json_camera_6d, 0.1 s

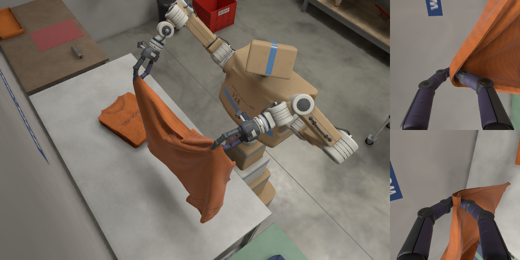R -251 -224 1339, -54 82 19, 46 10 88, 0, tips 0 -5 148, 0 7 144. L 69 56 1002, -89 46 -4, 22 50 83, 0, tips 0 3 145, 0 -7 148. Base. Camera 1558, 3 -58 -82
{"right": {"position": [-0.251, -0.224, 1.339], "rotation": [-0.706, -0.565, 0.426, 0.457, 0.095, 0.884], "gripper": 0.000, "thumb": [0.000, -0.005, 0.148], "index": [0.000, 0.007, 0.144]}, "left": {"position": [0.069, 0.056, 1.002], "rotation": [-0.402, -0.732, 0.550, 0.223, 0.505, 0.834], "gripper": 0.000, "thumb": [0.000, 0.003, 0.145], "index": [0.000, -0.007, 0.148]}, "base": [0.000, 0.000, 0.000]}

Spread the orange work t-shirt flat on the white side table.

{"right": {"position": [-0.252, -0.225, 1.338], "rotation": [-0.707, -0.566, 0.425, 0.456, 0.095, 0.885], "gripper": 0.001, "thumb": [0.000, 0.031, 0.121], "index": [0.000, -0.035, 0.113]}, "left": {"position": [0.069, 0.059, 1.003], "rotation": [-0.398, -0.735, 0.549, 0.225, 0.501, 0.835], "gripper": 0.000, "thumb": [0.000, -0.027, 0.123], "index": [0.000, 0.040, 0.108]}, "base": [0.000, 0.000, 0.000]}
